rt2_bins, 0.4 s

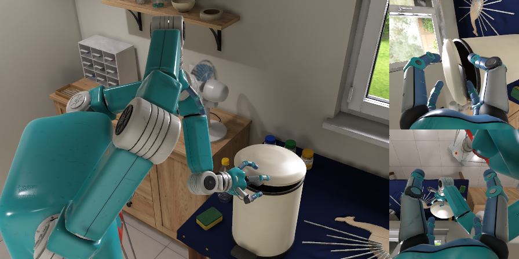R 291 11 1491, 0 0 -100, 0 100 0, 126, tips 0 -73 123, 72 0 123, 0 72 123, -72 0 123. L 547 87 1161, 87 32 -38, -1 -75 -67, 70, tips 0 42 123, 41 0 123, 0 -41 123, -43 0 123. Camera 225 -846 2023, 11 82 -56, 99 -15 -3

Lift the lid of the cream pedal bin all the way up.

0 128 128 128 128 128 128 0 128 128 128 128 128 128 128 128 128 128 128 128 146 145 198 124 140 119 112 128 128 128 128 128 128 128 128 128 129 128 128
